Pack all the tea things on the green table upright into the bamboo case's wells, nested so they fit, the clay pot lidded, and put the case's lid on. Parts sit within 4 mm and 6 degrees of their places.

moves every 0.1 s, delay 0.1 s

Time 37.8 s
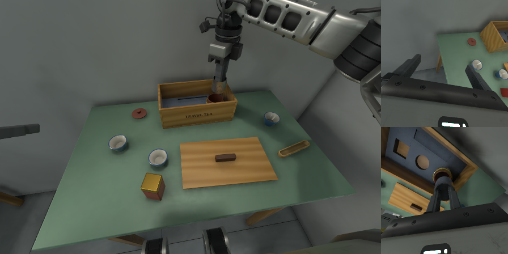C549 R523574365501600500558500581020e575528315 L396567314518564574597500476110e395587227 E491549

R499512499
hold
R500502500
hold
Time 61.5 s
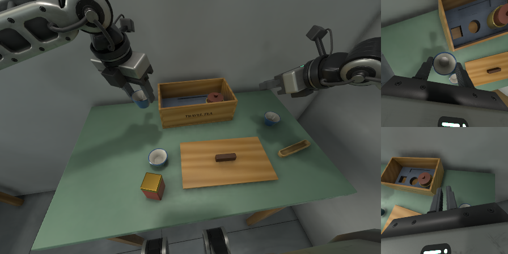C549 R555567353462564566586500550010e626532263 L473566342509597524593500464055e405528291 E491549

L544500529
L543502530
L542507529
L539516527
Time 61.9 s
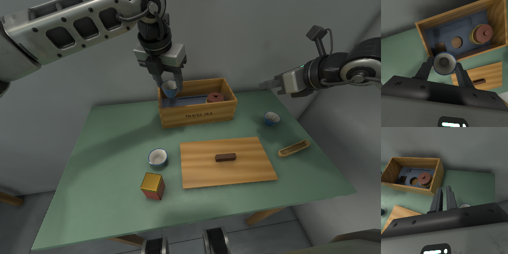C549 R555567353462564566586500550010e626532263 L491568354509597524593500464055e425527300 E491549

L535526524501499500500
L525535518
L516539512
L508537507
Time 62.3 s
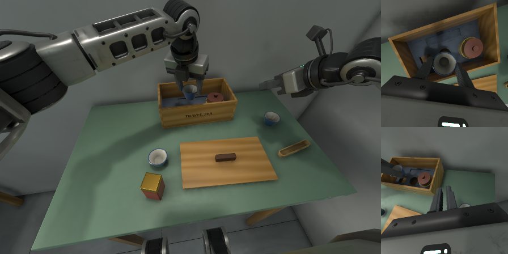C549 R555567353461564566586500550010e625532263 L501581360509597524594500465055e440533302 E491549

L503531503
L500522501
L499513501
L500506500
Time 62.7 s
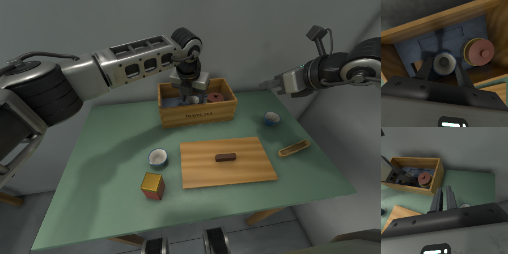C549 R555567353461564566586500550010e626532263 L502591361509597524594500465055e441538302 E491549

hold
hold
hold
L499505500
L499510499
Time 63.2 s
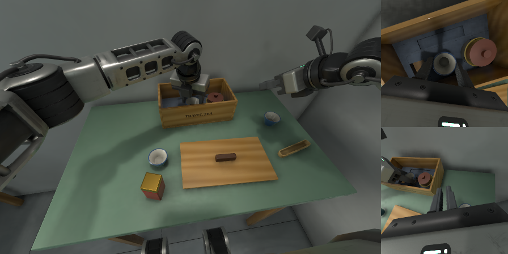C549 R555567353461564566586500550010e626532263 L502592361509597525593500465055e441538302 E491549

L500512499
L500511500
L500508500
L500504500
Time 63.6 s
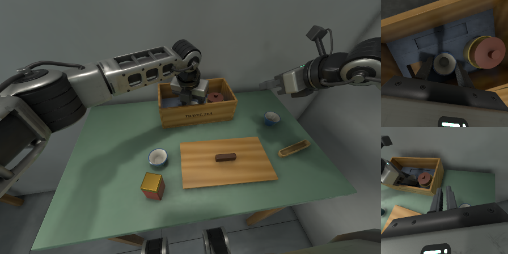C549 R555567353461564566586500550010e626532263 L502597361509597524594500465055e441541301 E491549

L500502500
hold
hold
L500500500499500500510
L500500500499500500509
